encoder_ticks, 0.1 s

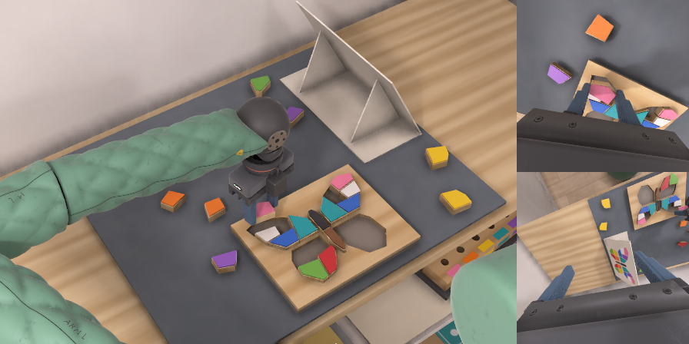R joints -19 131 33 106 129 -86 33, 665 -391 431, 0 0 -100, 0 100 0, 110. L joints 98 32 -102 116 -87 80 102, 649 11 77, 0 0 -100, 32 -95 0, 46. Torso joints 560. Camera -71 392 1092, 59 -31 -75, -46 -89 0
1835,3540,2418,3249,3515,1066,2422,110,3168,2410,890,3369,1054,2960,3208,46,560

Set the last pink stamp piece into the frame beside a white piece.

1834,3540,2417,3250,3514,1067,2423,110,3167,2411,877,3371,1049,2950,3208,42,561
